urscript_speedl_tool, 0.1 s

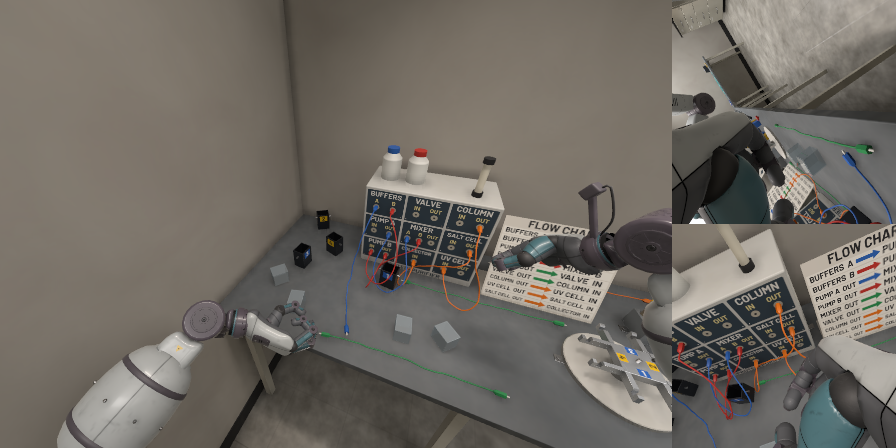R 357 400 407, -76 62 19, 57 48 67, 6, tips 24 39 133, 26 77 135, 9 54 93. L -71 585 400, 66 21 72, -66 -29 69, 7, tips 24 -39 134, 27 -78 135, 8 -54 93. Base. Camera 1537, 0 58 82, 100 0 0

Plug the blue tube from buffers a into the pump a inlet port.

speedl(in_tool([-0.058, 0.013, -0.058, -0.04, -0.12, -0.35]), a=5) # right
rq_move(241) # right
set_thumb([0.000, 0.000, 0.000]) # right
set_index([0.000, 0.000, 0.000]) # right
set_middle([0.000, 0.000, 0.000]) # right
speedl(in_tool([-0.001, -0.005, 0.056, 0.16, 0.53, -0.53]), a=5) # left
rq_move(239) # left
set_thumb([0.000, 0.000, 0.000]) # left
set_index([0.000, 0.000, 0.000]) # left
set_middle([0.000, 0.000, 0.000]) # left
set_base([0.000, 0.000, 0.00])
